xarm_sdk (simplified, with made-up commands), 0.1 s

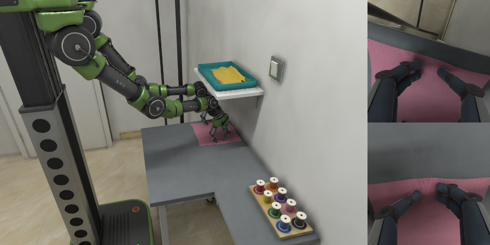R 673 32 17, -1 0 -100, -100 1 1, 26, tips 0 -22 145, 12 22 147, -12 20 146. L 677 235 18, -2 0 -100, 99 17 -2, 28, tips 0 24 145, 12 -21 147, -12 -21 146. Base. Camera 263 -1042 777, 17 85 -50, 98 -21 -3
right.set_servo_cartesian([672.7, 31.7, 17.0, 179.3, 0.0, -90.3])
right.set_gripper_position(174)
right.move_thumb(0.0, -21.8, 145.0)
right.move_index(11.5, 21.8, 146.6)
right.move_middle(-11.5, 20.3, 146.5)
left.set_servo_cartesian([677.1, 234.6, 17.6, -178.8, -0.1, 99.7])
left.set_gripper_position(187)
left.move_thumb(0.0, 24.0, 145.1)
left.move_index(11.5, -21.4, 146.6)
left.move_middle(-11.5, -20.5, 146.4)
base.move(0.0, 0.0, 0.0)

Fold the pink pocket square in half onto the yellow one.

right.set_servo_cartesian([673.8, 30.9, 15.6, 179.3, 0.0, -90.3])
right.set_gripper_position(149)
right.move_thumb(0.0, -18.5, 144.6)
right.move_index(11.5, 18.5, 146.2)
right.move_middle(-11.5, 18.0, 146.0)
left.set_servo_cartesian([679.2, 234.4, 15.4, -178.4, 0.0, 99.7])
left.set_gripper_position(66)
left.move_thumb(0.0, 13.2, 141.6)
left.move_index(11.5, -13.2, 144.0)
left.move_middle(-11.5, -13.9, 143.9)
base.move(0.0, -0.1, 0.0)
